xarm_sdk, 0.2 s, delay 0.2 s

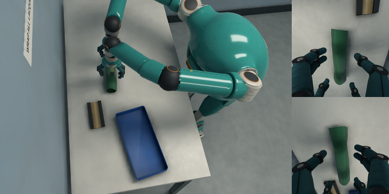R 489 -261 85, 8 -5 -100, -92 38 -10, 69, tips 0 -44 145, 12 43 147, -12 42 147. L 529 -153 87, 8 -3 -100, 93 -37 9, 70, tips 0 44 146, 12 -43 147, -12 -43 147. Base. Camera 703 529 1197, -23 -40 -89, -91 41 5
right.set_servo_cartesian([488.9, -261.3, 85.5, -174.5, -0.6, -112.3])
right.set_gripper_position(467)
right.move_thumb(0.0, -43.7, 145.5)
right.move_index(11.5, 43.0, 146.9)
right.move_middle(-11.5, 42.3, 146.9)
left.set_servo_cartesian([529.1, -152.8, 87.4, 174.8, 0.0, 68.4])
left.set_gripper_position(470)
left.move_thumb(0.0, 44.1, 145.9)
left.move_index(11.5, -42.7, 146.8)
left.move_middle(-11.5, -42.9, 146.6)
base.move(0.0, 0.0, 0.0)

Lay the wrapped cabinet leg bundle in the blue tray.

right.set_servo_cartesian([492.3, -262.2, 37.1, -175.0, -0.7, -109.3])
right.set_gripper_position(426)
right.move_thumb(0.0, -41.8, 145.5)
right.move_index(11.5, 40.0, 146.9)
right.move_middle(-11.5, 38.8, 146.6)
left.set_servo_cartesian([530.7, -152.4, 37.4, 174.9, 0.0, 71.5])
left.set_gripper_position(425)
left.move_thumb(0.0, 41.6, 144.9)
left.move_index(11.5, -39.7, 146.8)
left.move_middle(-11.5, -39.9, 146.6)
base.move(0.2, 0.1, 0.0)
